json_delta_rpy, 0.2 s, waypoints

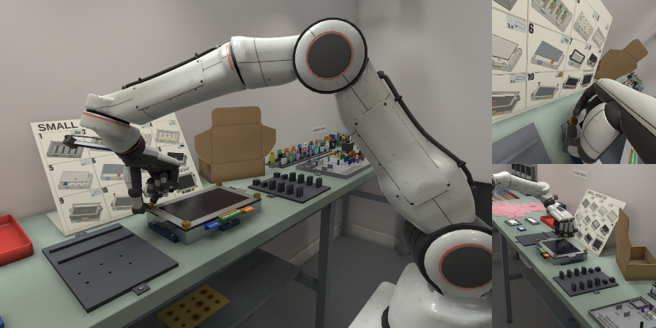R 681 184 41, 2 -5 -100, 51 -86 5, 13, tips 25 42 155, 26 89 156, 9 63 92, -14 61 82, -32 59 74. Base. Camera 11 531 339, 66 -70 -25, -73 -68 -2

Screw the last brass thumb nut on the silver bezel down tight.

{"arm": {"position": {"x": -0.5, "y": -0.6, "z": 0.7}, "rotation": {"roll": 0.4, "pitch": -0.1, "yaw": 20.0}, "grip": 0.08, "thumb": {"thumb_x": 0.0, "thumb_y": 1.0, "thumb_z": 0.0}, "index": {"index_x": -1.0, "index_y": 0.2, "index_z": 0.0}, "middle": {"middle_x": 0.0, "middle_y": -2.0, "middle_z": 11.0}, "ring": {"ring_x": -0.1, "ring_y": -0.5, "ring_z": 4.3}, "little": {"little_x": 1.0, "little_y": -1.0, "little_z": 4.0}}, "base": {"forward": 0.0, "left": -0.1, "turn_left": 0.0}}
